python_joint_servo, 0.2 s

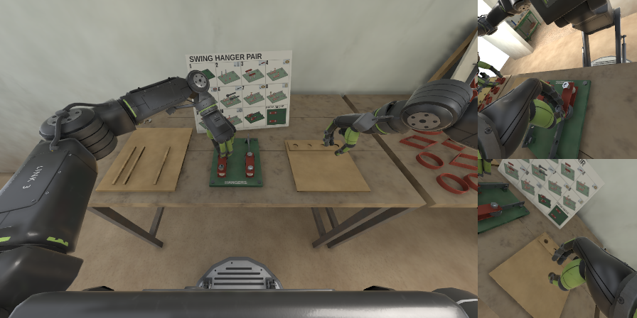R joints 122 77 -113 124 79 -63 36, 435 -288 119, -1 -1 -100, 97 25 -1, 24, tips 15 27 124, 24 66 125, 6 66 125, -10 40 66, -21 39 59. L joints 88 21 -89 66 128 -92 -94, 474 60 54, -3 -4 -100, 75 66 -5, 10, tips 16 -35 124, 23 -58 124, 6 -61 125, -10 -43 56, -21 -41 51. Torso joints 329. Base. Head 0 50. Camera 100 -1 463, 64 0 -77, 0 -100 0
right.servo_j([2.122, 1.341, -1.964, 2.171, 1.382, -1.091, 0.636])
right.gripper.move(0.024)
right.move_thumb(0.015, 0.027, 0.124)
right.move_index(0.024, 0.066, 0.125)
right.move_middle(0.006, 0.066, 0.125)
right.move_ring(-0.010, 0.040, 0.066)
right.move_little(-0.021, 0.039, 0.059)
left.servo_j([1.536, 0.373, -1.550, 1.145, 2.233, -1.606, -1.635])
left.gripper.move(0.010)
left.move_thumb(0.016, -0.035, 0.124)
left.move_index(0.023, -0.058, 0.124)
left.move_middle(0.006, -0.061, 0.125)
left.move_ring(-0.010, -0.043, 0.056)
left.move_little(-0.021, -0.041, 0.051)
torso.move(0.329)
base.move(0.000, 0.000, 0.000)
head.move(-0.001, 0.871)

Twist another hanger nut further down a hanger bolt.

right.servo_j([2.119, 1.343, -1.966, 2.173, 1.378, -1.087, 0.637])
right.move_middle(0.007, 0.067, 0.125)
right.move_ring(-0.010, 0.041, 0.066)
right.move_little(-0.022, 0.039, 0.059)
left.servo_j([1.564, 0.205, -1.605, 0.949, 2.197, -1.855, -2.001])
left.gripper.move(0.000)
left.move_thumb(0.015, -0.042, 0.122)
left.move_index(0.023, -0.054, 0.124)
left.move_middle(0.006, -0.056, 0.123)
left.move_ring(-0.010, -0.043, 0.057)
left.move_little(-0.022, -0.042, 0.051)
torso.move(0.331)
